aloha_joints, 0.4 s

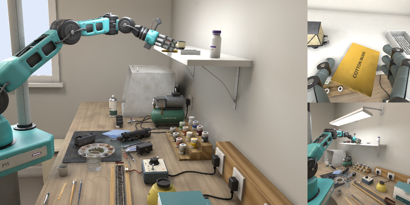R joints -82 48 43 51 23 78, 335 681 491, 78 48 -40, 58 -79 20, 79, tips 0 -49 122, 19 45 123, 0 45 123, -19 45 123. Camera 1089 -433 565, -59 77 -24, 79 61 3
[-1.437, 0.837, 0.746, 0.888, 0.404, 1.362, 0.75, 0.000, -0.049, 0.122, 0.019, 0.045, 0.123, 0.000, 0.045, 0.123, -0.019, 0.045, 0.123]

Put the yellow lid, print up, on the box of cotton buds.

[-1.435, 0.836, 0.759, 0.881, 0.398, 1.371, 0.57, 0.000, -0.034, 0.122, 0.019, 0.036, 0.123, 0.000, 0.036, 0.123, -0.019, 0.036, 0.123]
